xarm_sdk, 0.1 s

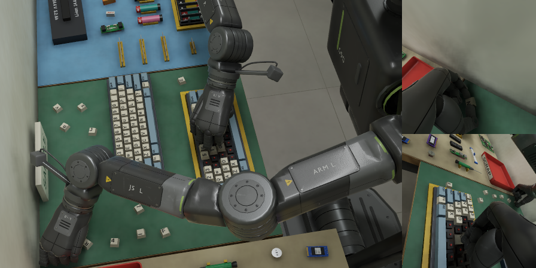R 351 20 41, 1 2 -100, 50 87 2, 0, tips 21 44 80, 18 42 122, 6 44 74, -10 41 66, -23 39 60. L 706 190 -1, 15 -9 -99, -54 -84 0, 4, tips 17 -33 107, 18 -60 108, 6 -43 74, -10 -40 66, -22 -39 60. Base. Camera 499 738 1115, -9 -57 -82, -99 17 -1
right.set_servo_cartesian([350.6, 19.8, 41.5, 178.8, 0.2, 150.0])
right.set_gripper_position(0)
right.move_thumb(20.8, 43.6, 80.5)
right.move_index(18.3, 41.5, 122.1)
right.move_middle(6.3, 43.6, 74.1)
right.move_ring(-10.3, 40.6, 66.4)
right.move_little(-22.6, 39.1, 60.2)
left.set_servo_cartesian([705.5, 190.5, -1.1, -179.9, -9.9, -33.0])
left.set_gripper_position(35)
left.move_thumb(17.2, -32.9, 106.9)
left.move_index(18.4, -60.4, 108.5)
left.move_middle(6.4, -43.3, 74.3)
left.move_ring(-10.0, -40.1, 66.1)
left.move_little(-21.5, -38.8, 59.6)
base.move(0.0, 0.0, 0.0)

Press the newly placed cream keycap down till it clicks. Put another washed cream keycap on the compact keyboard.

right.set_servo_cartesian([347.1, 16.2, 41.4, 180.0, -0.1, 149.9])
right.move_thumb(21.1, 44.4, 80.7)
right.move_index(16.3, 50.5, 125.1)
right.move_middle(6.2, 43.5, 74.4)
right.move_ring(-10.3, 40.3, 66.5)
right.move_little(-22.4, 38.6, 60.4)
left.set_servo_cartesian([706.7, 189.9, -2.9, -180.0, -9.9, -33.0])
left.set_gripper_position(46)
left.move_thumb(17.2, -31.3, 105.8)
left.move_index(18.2, -60.0, 107.2)
left.move_middle(6.4, -43.3, 72.3)
left.move_ring(-9.9, -40.1, 64.1)
left.move_little(-21.5, -38.8, 58.6)
base.move(-0.2, 0.0, 0.0)
